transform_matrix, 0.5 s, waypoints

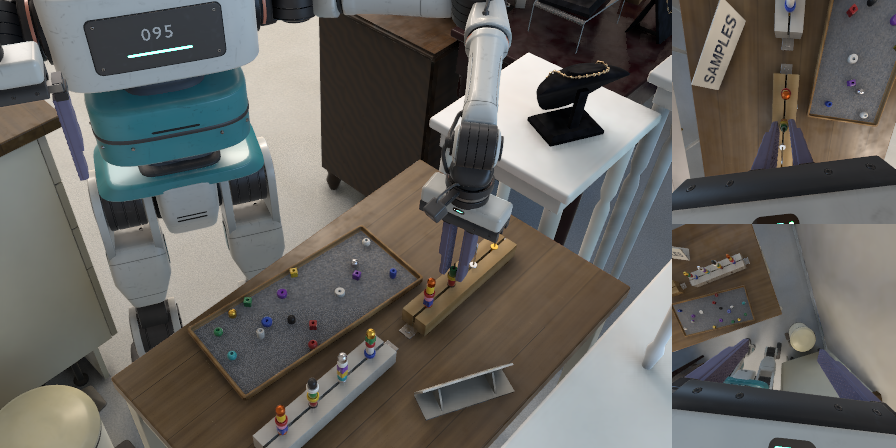R 426 -200 384, 0 0 -100, 0 -100 0, 128. L 479 382 72, 0 0 -100, -78 -62 0, 18. Camera 1153 -35 966, -66 21 -72, 30 95 0
right matrix: 1.000 0.000 0.000 0.426 0.000 -1.000 0.000 -0.200 0.000 0.000 -1.000 0.384; gripper: 0.128
left matrix: 0.623 -0.782 0.003 0.479 -0.782 -0.623 -0.003 0.382 0.005 -0.001 -1.000 0.072; gripper: 0.018

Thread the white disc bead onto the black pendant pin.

right matrix: 1.000 -0.001 0.000 0.425 -0.001 -1.000 0.000 -0.200 0.000 0.000 -1.000 0.384
left matrix: 0.640 -0.768 0.005 0.476 -0.768 -0.640 -0.003 0.372 0.005 -0.002 -1.000 0.107
